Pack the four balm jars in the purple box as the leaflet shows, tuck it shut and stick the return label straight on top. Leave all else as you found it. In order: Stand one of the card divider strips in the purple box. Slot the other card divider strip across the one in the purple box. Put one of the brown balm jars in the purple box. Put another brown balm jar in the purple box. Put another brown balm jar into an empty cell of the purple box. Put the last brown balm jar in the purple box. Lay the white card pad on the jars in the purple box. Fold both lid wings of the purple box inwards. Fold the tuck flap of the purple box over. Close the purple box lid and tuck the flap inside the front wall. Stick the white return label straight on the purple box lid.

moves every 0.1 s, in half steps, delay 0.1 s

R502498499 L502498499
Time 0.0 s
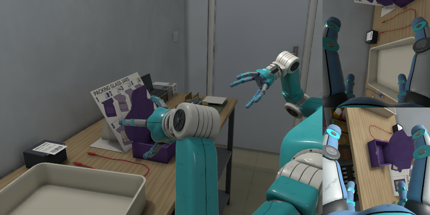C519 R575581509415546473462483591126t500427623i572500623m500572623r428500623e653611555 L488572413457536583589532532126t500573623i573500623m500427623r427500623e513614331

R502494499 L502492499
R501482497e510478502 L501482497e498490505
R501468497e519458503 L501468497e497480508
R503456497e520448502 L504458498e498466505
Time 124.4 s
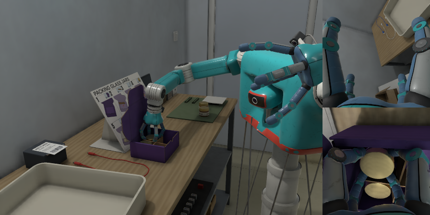C519 R485639540488599505535509407052t500468623i533500623m500533623r469500623e528579599 L542537378408536513526532591126t500573623i573500623m500427623r427500623e621581351

hold
hold
Ri502500500
Ri503500500m500502500
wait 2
R500474500503500501500i504500500
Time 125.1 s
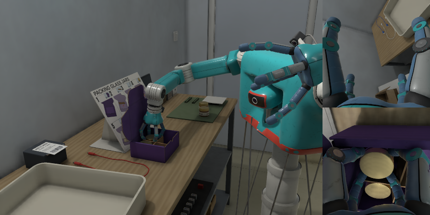C519 R485639540488599505535509407053t500467623i534500623m500534623r467500623e528579599 L542537378408536513526532591126t500573623i573500623m500427623r427500623e621581351

R500450500
R499434498t500499500i501500500m500500499r499500500
R503428501i498500500m500499500
R511414510499502498500
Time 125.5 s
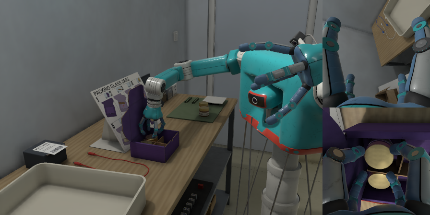C519 R484628540487599506535510407055t500467623i537500623m500535623r467500623e527573600 L542537378408536513526532591126t500573623i573500623m500427623r427500623e621581351

R525410526498502496500r499500500
R542430556498500494500
R554462584499500494500
R557490595499500494500e561474585
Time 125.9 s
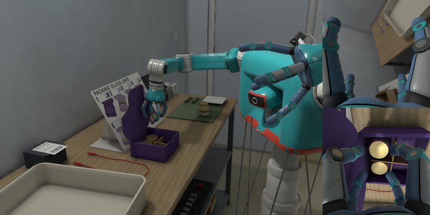C519 R491612549490599505534509406055t500466623i535500623m500534623r466500623e533565612 L542537377408536513526532591126t500573623i573500623m500427623r427500623e621581351

R557506597
R557514597498500494500
R557514597498500494500
R558516599500500496500
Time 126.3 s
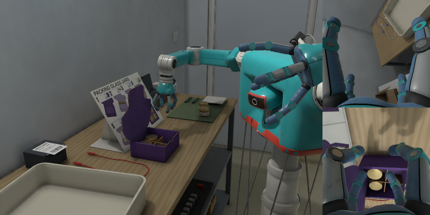C519 R504614570494600504534506406055t500466623i535500623m500534623r466500623e551559630 L542537378408536513526532591126t500573623i573500623m500427623r427500623e621581351

R559516596500500496500
R559514596
R561512596499500498500
R561510596499500498500
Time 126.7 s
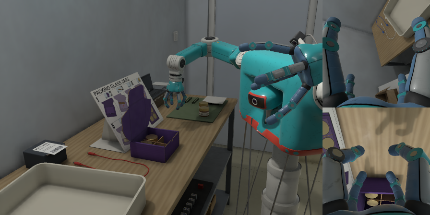C519 R517618592496600504535505406055t500466623i535500623m500534623r466500623e573546639 L542537378408536513526532591126t500573623i573500623m500427623r427500623e621581351

R561508596498500496500
R562506597
R564506597
R565504596
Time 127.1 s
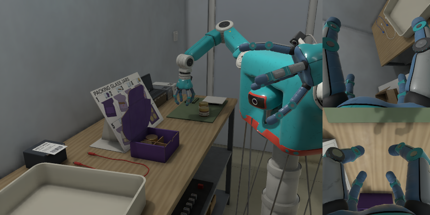C519 R531620613498600503535503406055t500466623i534500623m500534623r466500623e590527636 L542537378408536513526532591126t500573623i573500623m500427623r427500623e621581351

R565500596499500498500
R565498596
R567496593
R566494591
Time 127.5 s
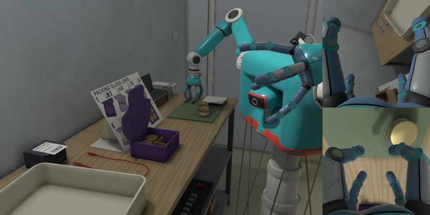C519 R546621633499600502534502406055t500466623i534500623m500534623r466500623e600517630 L542537378408536513526532591126t500573623i573500623m500427623r427500623e621581351

R563492586499498498500
R552492569
R537492550
R520494526500500500500
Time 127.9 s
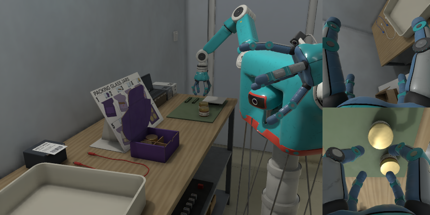C519 R558619650500600501535501406055t500466623i534500623m500534623r466500623e606516628 L542537378408536513526532591126t500573623i573500623m500427623r427500623e621581351

R508498508
hold
hold
hold
